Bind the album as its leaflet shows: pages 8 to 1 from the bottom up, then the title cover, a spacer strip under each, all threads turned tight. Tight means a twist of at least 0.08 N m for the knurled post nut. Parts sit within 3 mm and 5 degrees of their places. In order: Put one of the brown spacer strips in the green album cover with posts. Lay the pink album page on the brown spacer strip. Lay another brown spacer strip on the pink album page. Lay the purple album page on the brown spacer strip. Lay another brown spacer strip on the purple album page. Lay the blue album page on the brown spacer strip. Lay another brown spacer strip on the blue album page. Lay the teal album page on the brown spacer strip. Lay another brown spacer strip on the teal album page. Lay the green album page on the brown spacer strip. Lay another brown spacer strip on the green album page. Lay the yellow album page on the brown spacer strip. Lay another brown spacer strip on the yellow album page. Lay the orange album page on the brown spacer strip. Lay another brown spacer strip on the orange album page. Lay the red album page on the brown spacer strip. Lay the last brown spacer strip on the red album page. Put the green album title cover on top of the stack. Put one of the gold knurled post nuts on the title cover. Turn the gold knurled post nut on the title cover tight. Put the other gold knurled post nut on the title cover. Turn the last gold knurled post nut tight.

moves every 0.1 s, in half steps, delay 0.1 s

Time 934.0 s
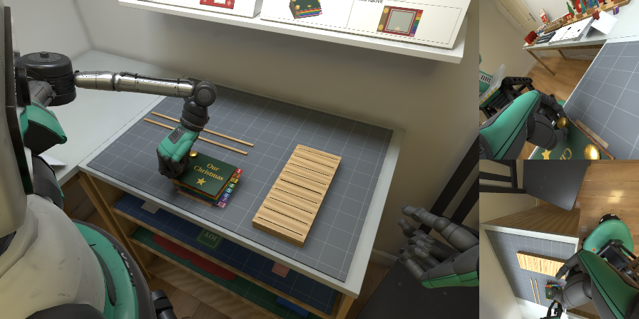C545 R560607321458513590507599489006t515532624i515563626m507544574r490540566l479539560e540586205 L451648391499600499585501553016t515469624i524437625m506438625r490458558l478458552e396582398

Lt500502500i500498500m500498500
Lt500503500i500497500m500497500
Lt500504500i500496500m500496500
Lt500503500
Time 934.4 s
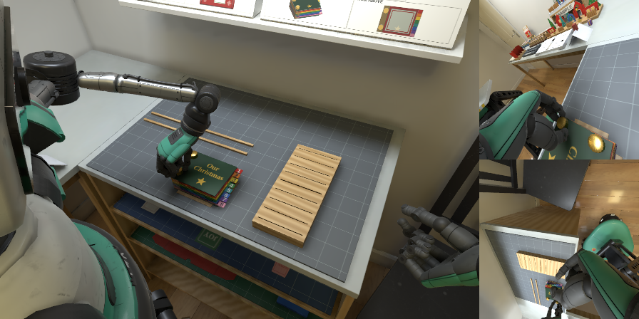C545 R560607321458513590508599489006t515532624i515563626m507544574r490540566l479539560e540586205 L451648391499600499592501539021t515471624i524435625m506435625r490458557l478458551e397582399

L500500500500496500500r500502502l500501501
L500500500500476500500m500499500r500503504l501503503
L497500501500452500500r500501506l501502505
L497500501500422500500t500501500r500500505l500501503
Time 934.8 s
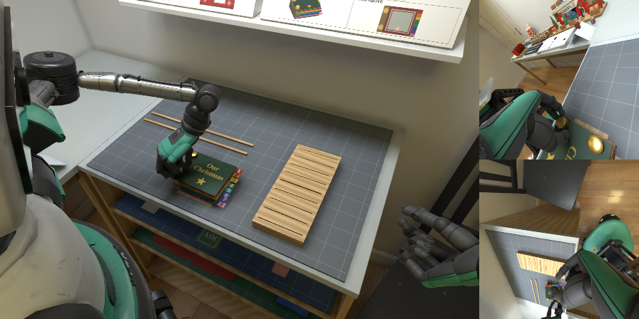C545 R560607321458513590508599489006t515532624i515563626m507544574r490540566l479539560e540586205 L452648391499600499587501550027t515474624i524432625m506432625r490460559l479460553e396582398

L497500501500400500500r500500503l500500502
L497500501500390500500r500500502l500500502
L497498501500386500500r500500502
L498498499500386500500r500500502
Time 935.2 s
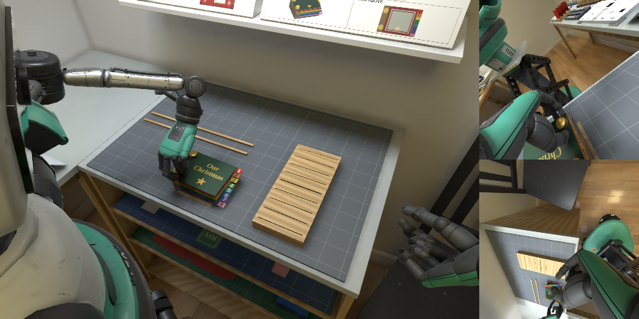C545 R560607321458513590508599489006t515532624i515563626m507544574r490540566l479539560e540586205 L451648392499600499542501591028t514474624i524432625m506432625r490460563l478461556e388580397

L498498499501386498500r500500502l500500502
L498498499501386498500
L498498499501388498500
L498500499501388498500e427452446
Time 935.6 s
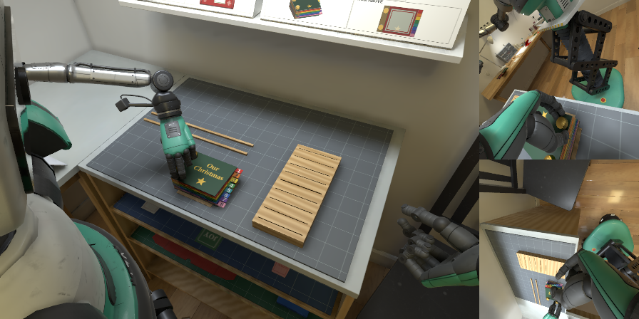C545 R560607321458513590508599489006t515532624i515563626m507544574r490540566l479539560e540586205 L451648392499600500452500588028t514475624i524432625m506432625r490460566l478461559e369569388

L498500499501390498500t501498500i500503500m500502500
L501498498501408498500t501496500i500505500m500504500
L499498497501438498500i500505500m500504500
L501498498501488498500t500496500m500504500
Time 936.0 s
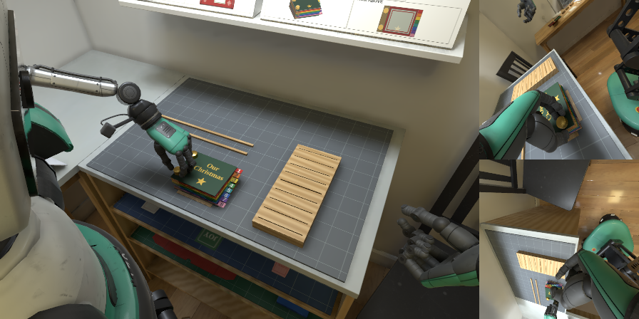C545 R560607321458513590508599489006t515532624i515563626m507544574r490540566l479539560e540586205 L451648392499600500408499539024t515473624i524434625m506434625r490460566l478461559e360562380

L500500500500536500500t500499500m500501500
L502500501500576500500t500495499i499503499m500502499r500500499l501500499
L502500501498602499500t500493498i499504499m500503499r500500497l501499497
L502498501498612499500t500495499i499503499m500502499
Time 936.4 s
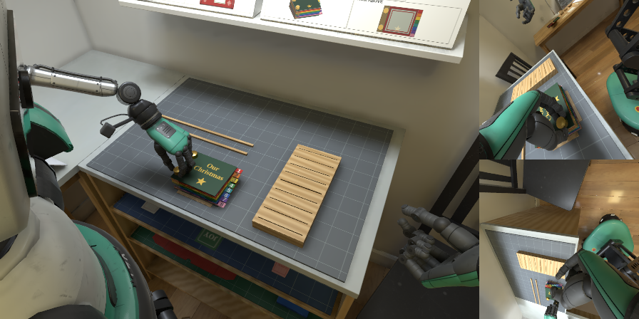C545 R560607320458513590508599489006t515532624i515563626m507544574r490540566l479539560e540586205 L451648391499600500416499555018t515470624i524437625m506436625r490460566l478461559e362564382

L502500501500614500500t500495498i499504499m500502499r500500497
L502500501500614500500t500494498m500502499r500500497l500500498
L503498499499614502500t500492498i499505499m500503499l500500498e581538540
L501498498501612503500t500491498r500500497l500500498
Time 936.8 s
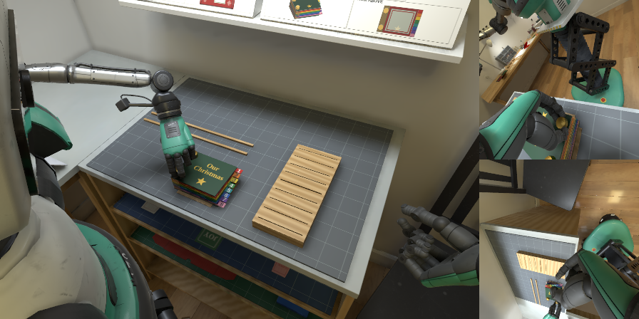C545 R560607321458513590508599489006t515532624i515563626m507544574r490540566l479539560e540586205 L451648392500600499483501599017t516469623i523437625m506437624r490460562l479460556e377575392

L501498498502614501500r500500497l500499498
L501500498500614500500t500489497i500508498m500505498l500499498
L501498498501610503500t500492498i500505499m500504499
L501498498501590503500t500497500i500502500m500501500r500500501l500501500
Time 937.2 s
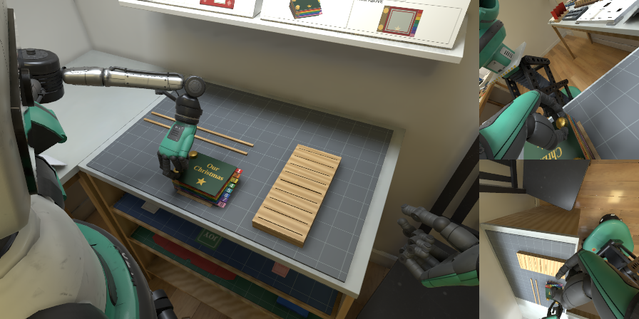C545 R560607321458513590508599489006t515532624i515563626m507544574r490540566l479539560e540586205 L451648392500600499561501579016t516469624i523438625m506438625r490460559l479459553e391580398

L500498500502562501500t500501500i499499500m500499500l500501501
L500500500502514501500t500501500i499498500m500498500
L500500500502466501500t500502500i499498500m500497500l500500501
L497500501500424500500t500502500i500497500m500497500
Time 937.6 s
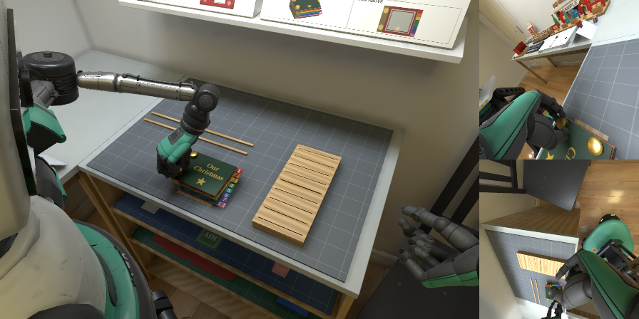C545 R560607321458513590508599489006t515532624i515563626m507544574r490540566l479539560e540586205 L451648391499600499589501546019t516470624i523436626m506437625r491460560l478460553e397582399

L497500501500398500500t500503500i500497500m500497500
L497500501500388500500t500502500i500496500r500500502l501500501
L497500501500386500500t500502500i500498500m500498500l500500502
L498498499500386500500l500500503
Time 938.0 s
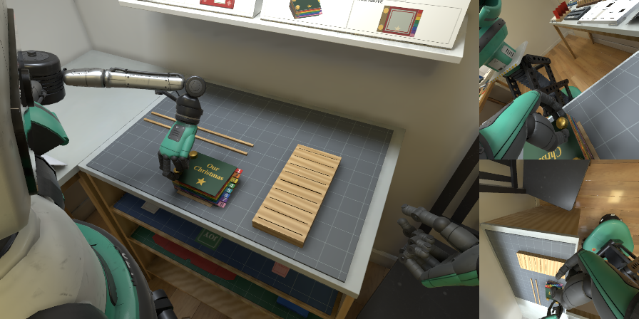C545 R560607321458513590508599489006t515532624i515563626m507544574r490540566l479539560e540586205 L451648392499600500533501595025t516473624i523432626m506433625r491460561l479460554e385579396

L498498499500386500500t500502500r500500502l500500503
L499498502501386498500
L497500501501386498500r500500502l500500502
L498500499501386498500r500500502e425448445
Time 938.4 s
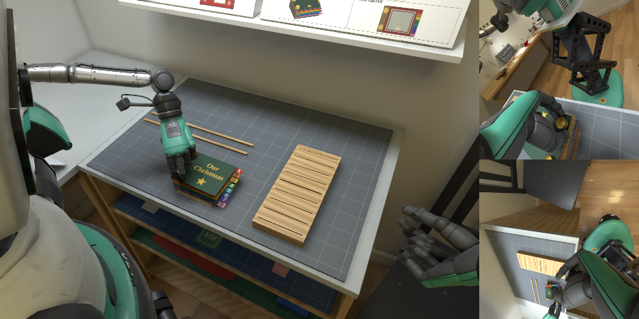C545 R560607321458513590508599489006t515532624i515563626m507544574r490540566l479539560e540586205 L451648392499600500462500592027t515474624i523432626m506432625r491460563l478460557e373572390

L498498499501388498500t500498500i501504499m500502500r500500503l501501502
L499498497501408498500t500496500i501506499m500504500l501501501
L499498497501438498500m500504500
L501500498501488498500t499496500i500503500m500504500
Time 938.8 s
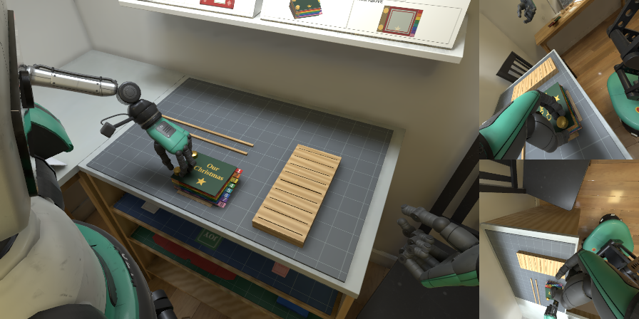C545 R560607321458513590508599489006t515532624i515563626m507544574r490540566l479539560e540586205 L451648391499600500408499540024t516473624i524435625m506434625r491460566l479461560e361562380

L500500500500534500500t500499500i499500500m500499500
L501500503500576500500t500496499i499502499m500501499r499500498l500500499
L501500503500600500500t501494498i499503499m500502499r500500497l500500497
L502500501498612499500t500496499m500502499l501500497
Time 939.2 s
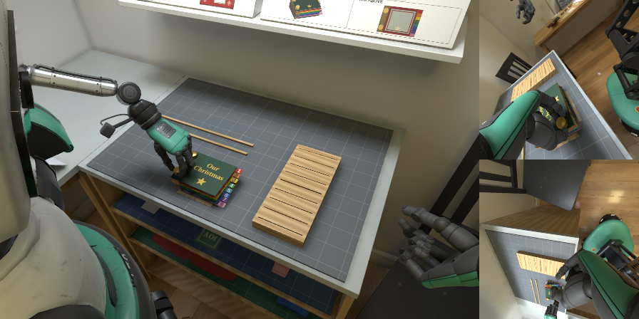C545 R560607321458513590508599489006t515532624i515563626m507544574r490540566l479539560e540586205 L451648391499600500422499563018t515469624i524436625m506436625r490460565l479461559e365567385

L502498501500614500500t500496498m500502499r500500497
L501498498499614502500t500495498i499504499m500502499r500500497l501499497
L501500498499614502500t500493498i499505499m500503499e581538540
L500498500499614502500t500492498r500500497
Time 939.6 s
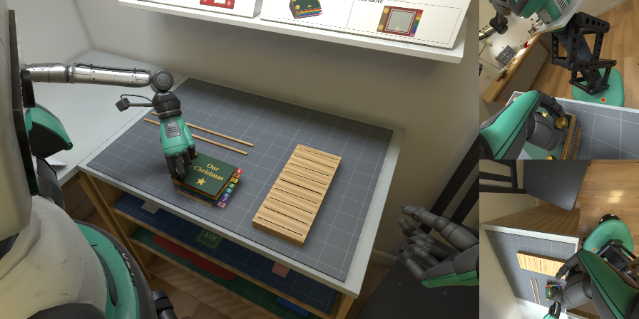C545 R560607321458513590508599489006t515532624i515563626m507544574r490540566l479539560e540586205 L451648392500600500483500599017t516469623i523437625m506437624r490460562l479461556e377575392

L502498501502614501500t500491498r500500497l500500498
L501500498502614501500t500491498i500506499m500504499l500500498
L501498498502610501500t500493498i500504499m500503499
L501498498501590503500t500498500i500501500m500501500r500500501l500500501
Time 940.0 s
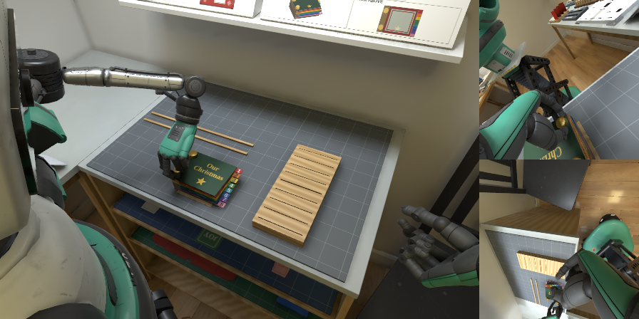C545 R560607321458513590508599489006t515532624i515563626m507544574r490540566l479539560e540586205 L451648392500600499569501572016t516468623i524438625m506437624r491460558l479460553e394581398

L501498498501566503500t500501500i499499500m500499500
L500498500500536500500t500501500i499498500m500498500
Lt500502500i500498500m500497500
L498500499i500498500
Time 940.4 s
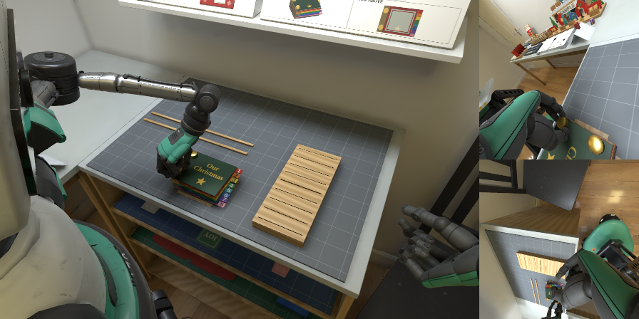C545 R560607321458513590508599489006t515532624i515563626m507544574r490540566l479539560e540586205 L451648392499600499592501539019t516470624i523435626m506436624r491460560l479460554e397582399

L498500499502500501500
hold
hold
L501500498500476500500
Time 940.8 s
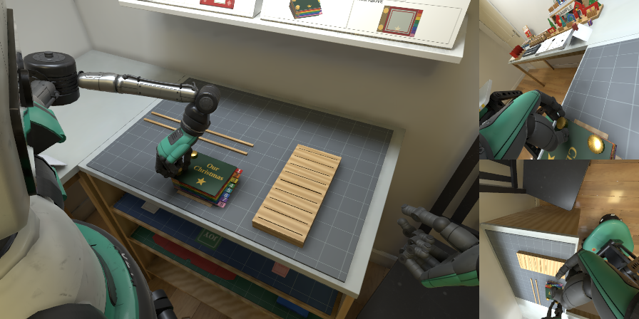C545 R560607321458513590508599489006t515532624i515563626m507544574r490540566l479539560e540586205 L451648392499600499592501539022t516471624i523434626m506434625r491460560l479460554e397582399

L500500500500450500500
L499500502500420500500t500501500i500499500m500499500r500500502l500500502
L500500500500400500500t499502500r500499504
L497500501500390500500t499503501i500498500m500498501
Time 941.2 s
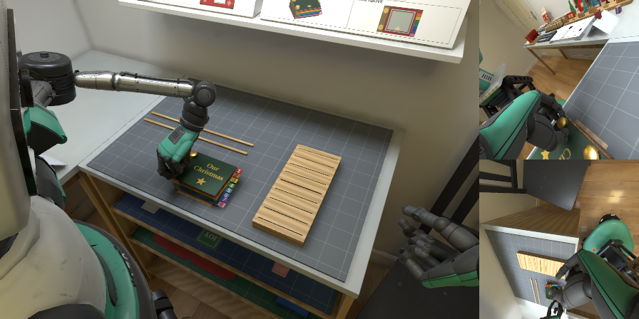C545 R560607321458513590508599489006t515532624i515563626m507544574r490540566l479539560e540586205 L451648391499600500567501574023t516471624i523433626m506433625r491460561l479460555e392581398

L497498501501386498500r499499503l500500502
L497498501501386498500r499500502
L498498499500386500500t500501500r499500502l500500502
L498498499501386498500r500500502l500500502
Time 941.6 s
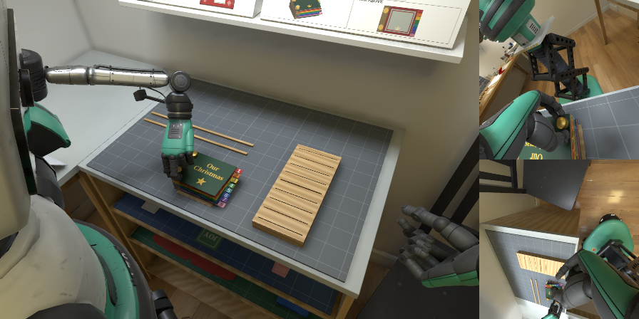C545 R560607321458513590508599489006t515532624i515563626m507544574r490540566l479539560e540586205 L451648392499600500502500600027t515474625i523432626m506432625r490459564l478460557e381577394

L498500499501388498500
L498500499501388498500
L498498499501390498500t500497500i500504500m500503500l501501501e438452446
L498498499501408498500t500495500i500506500m500505500
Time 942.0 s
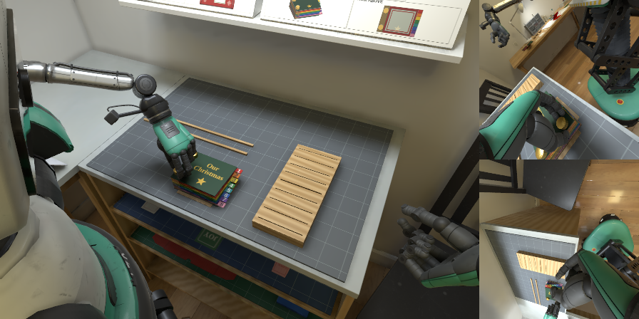C545 R560607321458513590508599489006t515532624i515563626m507544574r490540566l479539560e540586205 L451649391498600500428499569028t515475624i523432626m506432626r490459566l478460559e366566385

L501498498501438498500t500495500m500505500
L499502497501488498500t500497499i500502499m500502499
L500500500501536498500t500494498i500503498m500503498r500500498l500500498
L501500503500576500500t501490497i500505498m500505498r500500497
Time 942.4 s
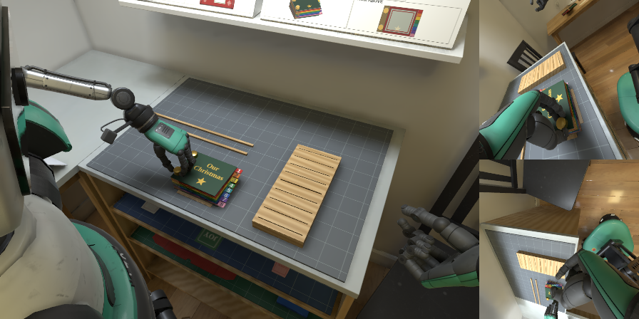C545 R560607320458513590508599489006t515532624i515563626m507544574r490540566l479539560e540586205 L451648391499600500405499532019t515470624i523437626m506436626r490459566l479461560e360561379

L502500501500602500500l501500497
L502498501498612499500t500491498r500500497
L503498499497614501500t500490497i499505499m500504498r500500497l501499497
L503498499499614502500m500505498
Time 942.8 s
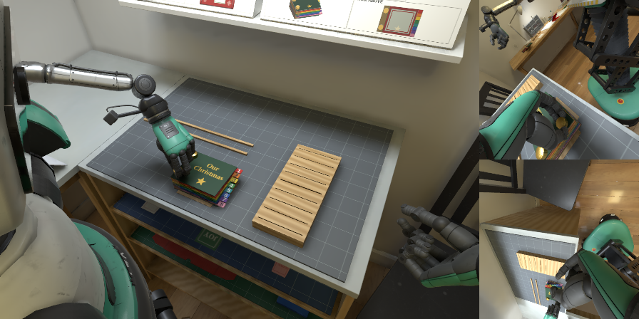C545 R560607321458513590508599489006t515532624i515563626m507544574r490540566l479539560e540586205 L451648392500600500453500588015t516468624i524438625m506437625r490460563l479461556e373572390

L503498499500614500500i499505499r500500497l500500498
L503498499500614500500r500500497l500500498
L501498498502614501500e574530525
L501498498502614501500r500499497l500499498
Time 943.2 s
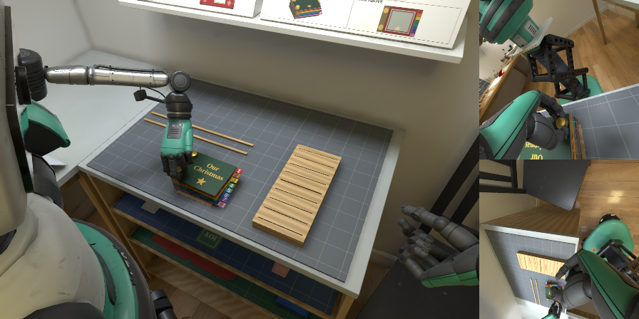C545 R560607321458513590508599489006t515532624i515563626m507544574r490540566l479539560e540586205 L451649392500600499524501597015t516468624i524438625m506438625r490460560l479460554e384578396

L503498499501610503500t499492498i499504499m500504499r500499498
L501498498501592503500t500497500i500501500m500501500r500500501l500500501
L501498498502564501500t500501500i500499500m500499500
L501498498500514500500t500501500i500499500
